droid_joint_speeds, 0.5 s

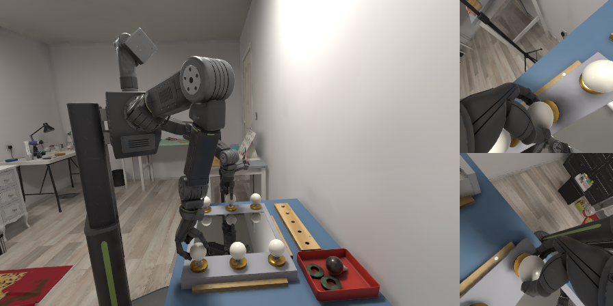R joints -41 114 -43 134 22 -19 -73, 141 -402 92, 47 -11 -88, -81 33 -48, 43, tips 13 11 105, 20 67 105, 5 67 105, -9 34 48, -18 34 43. L joints 70 -7 -105 70 74 -81 152, 417 -125 90, -22 -43 -88, -27 -84 48, 43, tips 12 -11 104, 20 -67 105, 5 -67 105, -8 -34 51, -18 -34 46. Torso joints 823. Base. Camera -45 -953 506, 48 85 -20, 87 -50 -4

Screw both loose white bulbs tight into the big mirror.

[0.94, -0.26, -0.68, 0.00, 0.12, -0.08, 1.43, 0.64, 0.000, 0.000, 0.000, 0.000, 0.000, 0.000, 0.000, 0.000, 0.000, 0.000, 0.002, -0.002, -0.001, 0.002, 0.000, -0.02, 0.00, 0.02, -0.01, -0.26, 0.15, -1.74, 0.65, 0.000, 0.000, 0.000, 0.000, 0.000, 0.000, 0.000, 0.000, 0.000, 0.000, 0.000, -0.005, 0.000, -0.001, -0.003, 0.002, 0.000, 0.000, 0.000]
